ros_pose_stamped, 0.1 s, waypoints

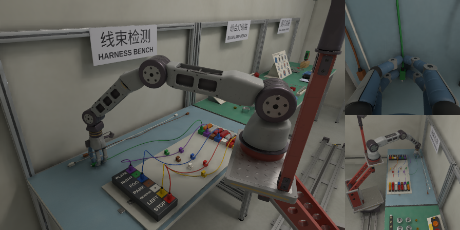R 895 86 816, 1 2 -100, -91 41 0, 0, tips 19 -7 147, 18 9 147, -18 15 147, -18 -16 146. Base. Camera 236 792 1527, 33 -84 -44, -93 -38 3
pose: {position: {x: 0.8946, y: 0.0856, z: 0.8159}, orientation: {x: -0.543, y: 0.840, z: 0.009, w: 0.010}}
gripper: {position: 0.0000}
thumb: {thumb_x: 0.0187, thumb_y: -0.0065, thumb_z: 0.1474}
index: {index_x: 0.0184, index_y: 0.0091, index_z: 0.1473}
middle: {middle_x: -0.0184, middle_y: 0.0147, middle_z: 0.1468}
ring: {ring_x: -0.0184, ring_y: -0.0160, ring_z: 0.1464}
base: {forward: 0.0000, left: 0.0000, turn_left: 0.000}

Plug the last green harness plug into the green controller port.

pose: {position: {x: 0.8935, y: 0.0860, z: 0.8112}, orientation: {x: -0.540, y: 0.841, z: 0.009, w: 0.011}}
thumb: {thumb_x: 0.0187, thumb_y: -0.0005, thumb_z: 0.1464}
index: {index_x: 0.0184, index_y: 0.0026, index_z: 0.1467}
middle: {middle_x: -0.0184, middle_y: 0.0151, middle_z: 0.1465}
ring: {ring_x: -0.0184, ring_y: -0.0159, ring_z: 0.1469}
base: {forward: 0.0001, left: 0.0000, turn_left: 0.000}
